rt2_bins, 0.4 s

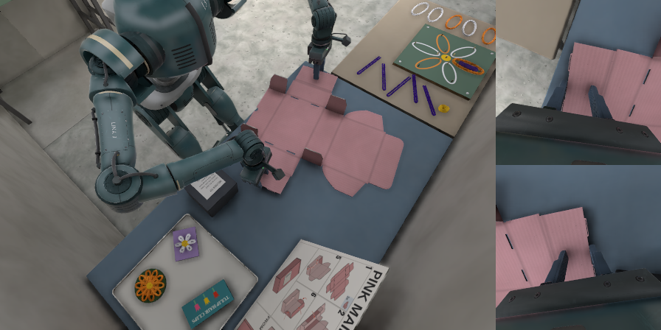R 449 -159 25, 15 9 -99, 14 -99 -6, 41. L 393 348 26, 18 -5 -98, 8 -99 6, 41. Base. Camera 614 -436 782, -27 35 -90, 83 56 -4

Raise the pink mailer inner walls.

0 128 136 142 127 129 112 162 130 120 142 127 129 144 162 128 128 128
